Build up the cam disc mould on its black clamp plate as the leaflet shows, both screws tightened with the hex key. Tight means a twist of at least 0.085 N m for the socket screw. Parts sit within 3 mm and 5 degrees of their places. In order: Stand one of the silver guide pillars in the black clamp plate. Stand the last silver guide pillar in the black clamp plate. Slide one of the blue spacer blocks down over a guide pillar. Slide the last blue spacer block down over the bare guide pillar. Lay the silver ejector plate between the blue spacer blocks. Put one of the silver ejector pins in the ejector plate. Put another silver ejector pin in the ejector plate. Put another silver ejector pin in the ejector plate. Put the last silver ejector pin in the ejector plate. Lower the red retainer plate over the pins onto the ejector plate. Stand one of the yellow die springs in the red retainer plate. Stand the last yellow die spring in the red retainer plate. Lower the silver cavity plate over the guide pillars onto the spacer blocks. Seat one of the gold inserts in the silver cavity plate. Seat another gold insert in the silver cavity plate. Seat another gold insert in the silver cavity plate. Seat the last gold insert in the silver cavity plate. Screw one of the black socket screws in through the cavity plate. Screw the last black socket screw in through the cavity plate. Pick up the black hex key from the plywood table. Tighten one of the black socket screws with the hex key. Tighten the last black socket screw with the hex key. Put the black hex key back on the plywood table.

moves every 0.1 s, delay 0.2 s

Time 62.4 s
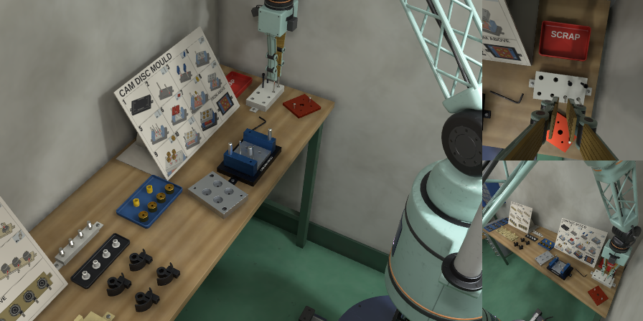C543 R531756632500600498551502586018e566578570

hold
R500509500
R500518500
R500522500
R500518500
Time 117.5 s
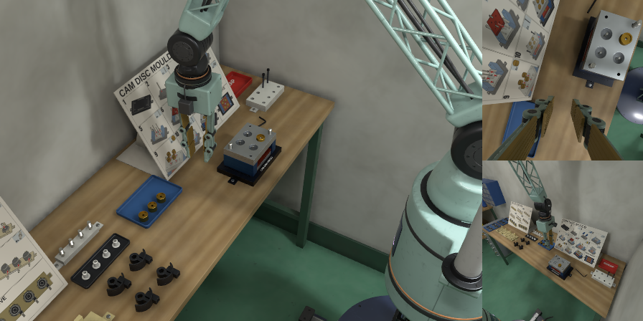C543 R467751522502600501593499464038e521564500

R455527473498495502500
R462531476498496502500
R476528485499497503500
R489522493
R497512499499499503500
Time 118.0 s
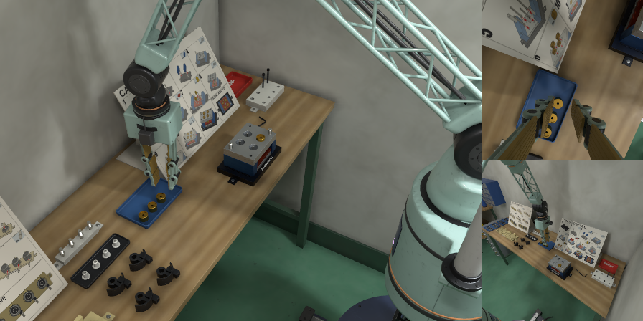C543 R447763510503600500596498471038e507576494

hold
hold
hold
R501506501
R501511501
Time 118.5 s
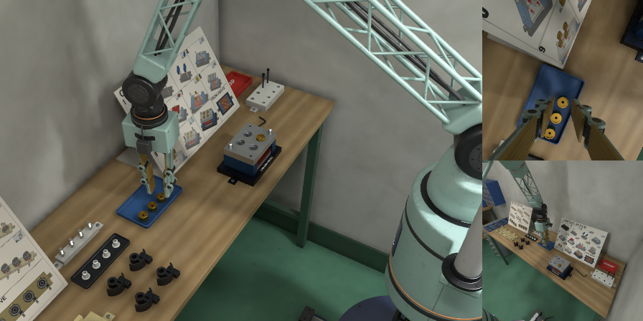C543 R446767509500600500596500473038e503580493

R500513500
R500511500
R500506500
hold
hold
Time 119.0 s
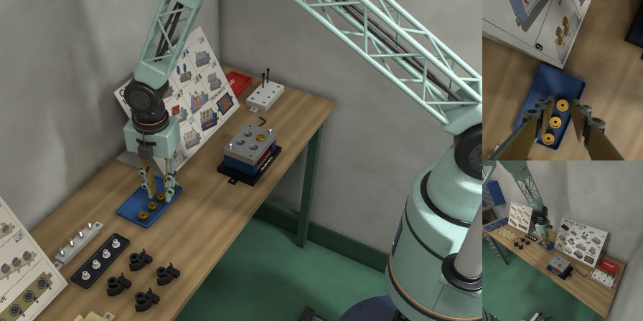C543 R446772509500600500596500473038e501584494

R500500500500500500477
R500501500
R500501500
hold
hold
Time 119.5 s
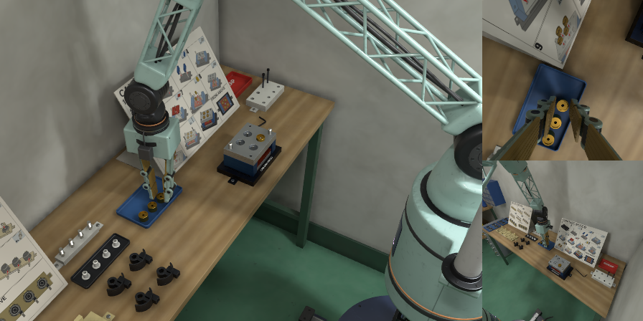C543 R446772509500600500596500473025e501584494

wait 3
R501492501500497500500
R505482504500493500500
R517470514499486499500
R528465524499479498500
R537465532498475498500
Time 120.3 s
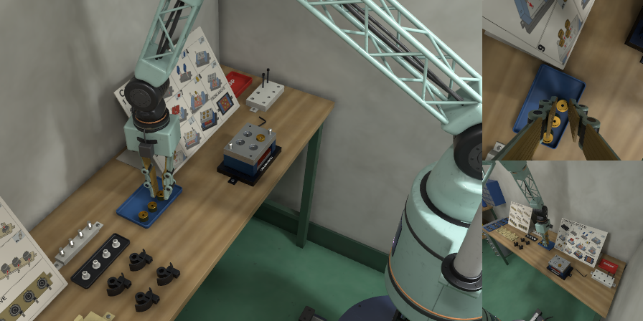C543 R448767510500600500598500480025e506578495

R542469535498474498500
R545474538498473497500
R546476538498473496500
R546479539498474496500
R548482539498474497500
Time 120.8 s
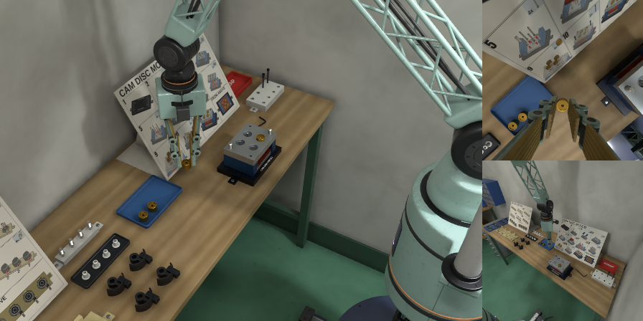C543 R468751528501600497596500527025e524563507

R548486540498473498500
R549489541499473497500
R548495541499474497500
R545502538498475497500
R533514528499479498500
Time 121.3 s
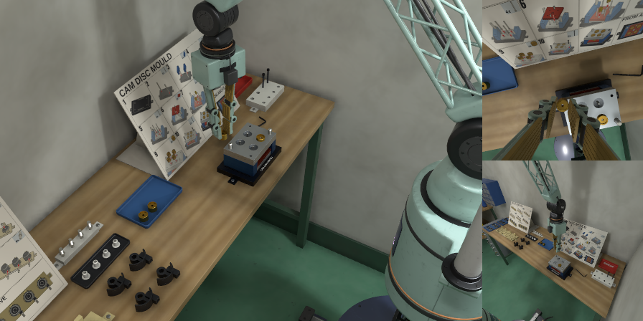C543 R494743548504600494572501569025e541556521

R520521517500486498500
R508519507501493498500
R503511502
R500504499501499499500
hold
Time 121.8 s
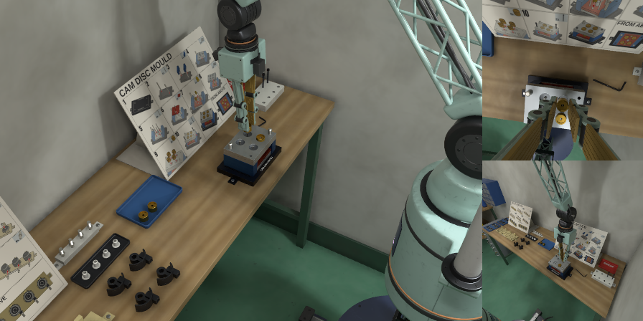C543 R506750559508599493551502586025e542561530

hold
hold
R500504501
R500507500
R500506501
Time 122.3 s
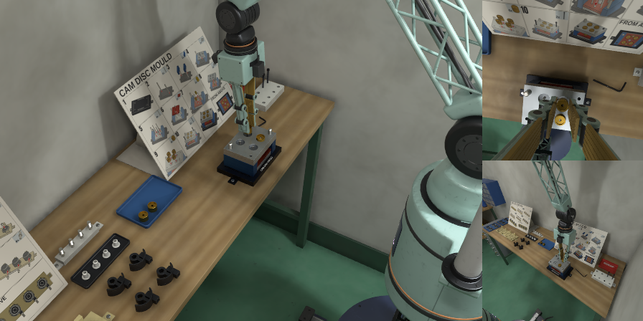C543 R506750558508599493551501586025e541561530

R500503500501500501500
R501502500503500504500
R502502498505500506500
hold
R501500500501500501500
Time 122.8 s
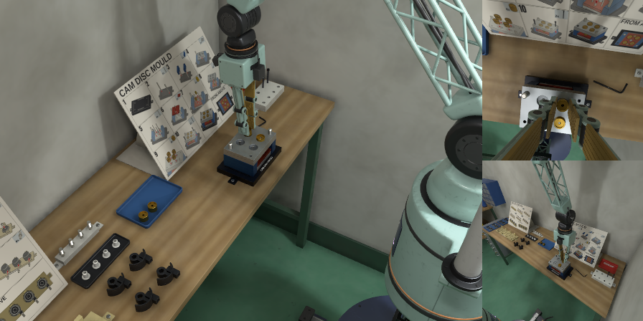C543 R506753558505600496551501586025e541561530

hold
hold
R501503499501500501500
R501506499502500503510
R501505499502500502508
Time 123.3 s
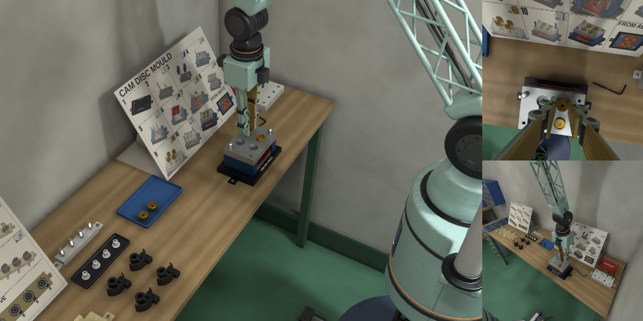C543 R507753558502600498551500586025e542561530

R501502500
hold
hold
hold
R499492500500502500500
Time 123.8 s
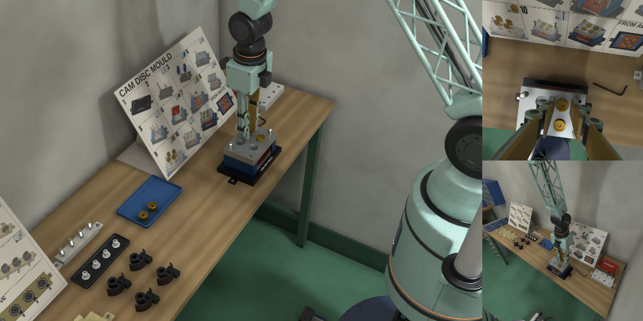C543 R507755558500600500551500586033e541561530

R496483497500504500505
R485478486500510500500
R471479474500517500500
R459486465500522500500
R455494460499524500500
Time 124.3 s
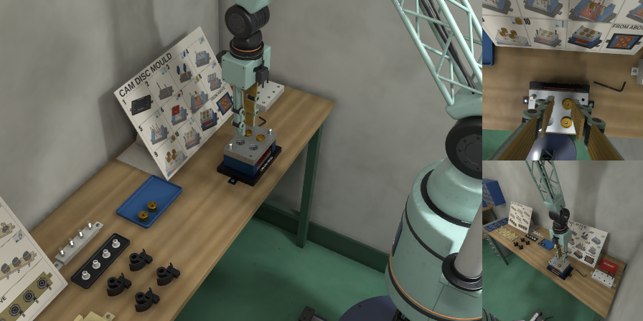C543 R501747553500600501563500578038e542556522

R453501458499525500500
R452504457499525501500
R452507457499524501500
R453510458499524501500
R453512458498524502500
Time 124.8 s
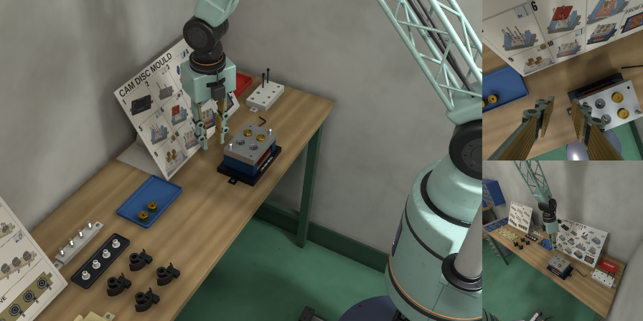C543 R476747531501600502591498542038e528559505

R453515458498524503500
R454518460499524502500
R455522460499525502500
R458527463499524502500
R464530468499522503500
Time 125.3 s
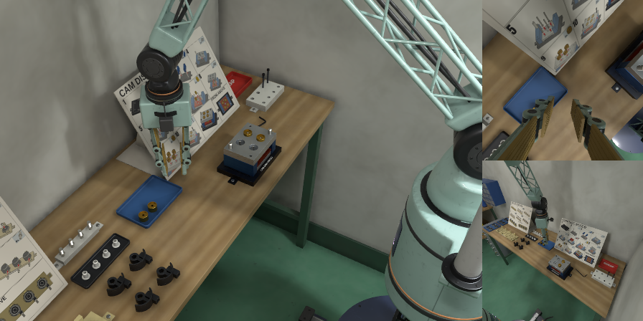C543 R452755510502600501600498498038e511571492

R476529479499516503500
R489523490499509503500
R498513497
R500505500499501502500
R501500501
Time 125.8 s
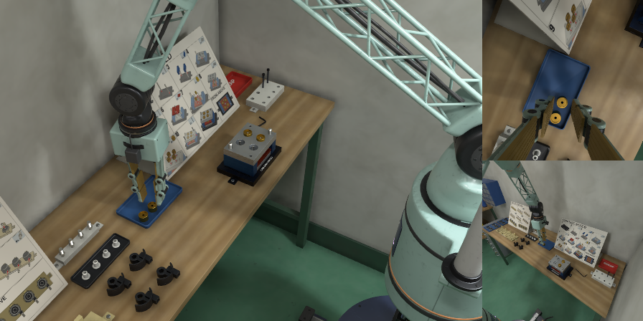C543 R441767500501600501596499473038e501582487

hold
R500501500
R499505500
R499510500
R500513500
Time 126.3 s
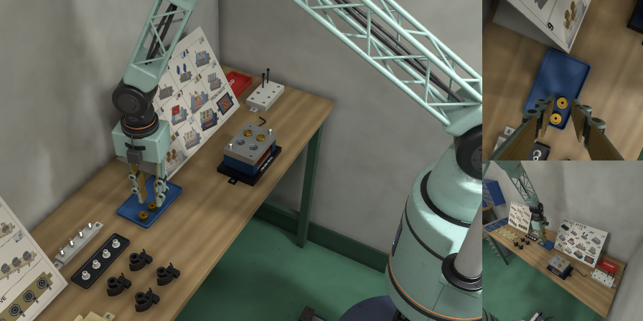C543 R441768501500600500596500473038e501582487

R500512500
hold
R500501500
R501499500500500501477
R500501500
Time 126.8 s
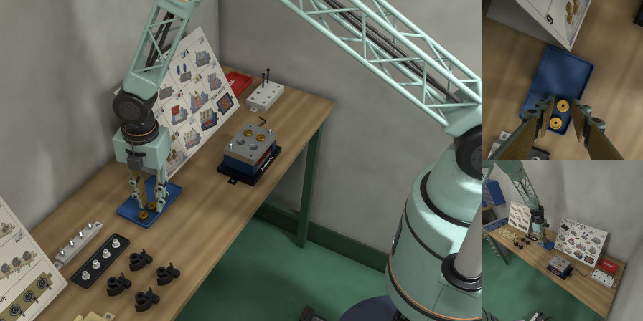C543 R441772501500600500596500473038e498585488

hold
hold
hold
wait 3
R503492502500501499500
R509484506
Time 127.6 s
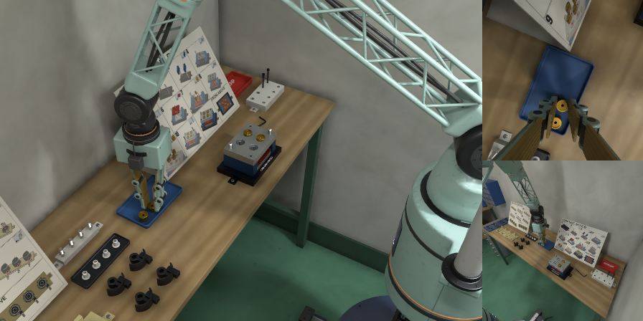C543 R441772501500600500596500473025e498585488

R523475514499503499500
R537473523498504498500
R547473529498505498500
R550475531498505497500
R551478532499506496500
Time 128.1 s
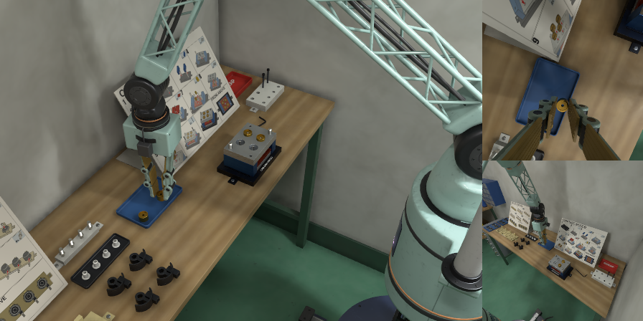C543 R450763506500600500595500469025e506576491

R552480533499506495500
R552482533499505495500
R553483534499505495500
R553485534500505495500
R553487534500505495500
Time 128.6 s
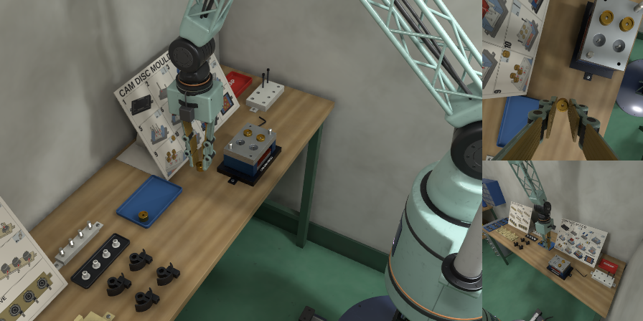C543 R479751524502600496591496459025e528560507

R553491533500505495500
R550495531500505496500
R537504523500504496500
R524511515
R510513507501501497500
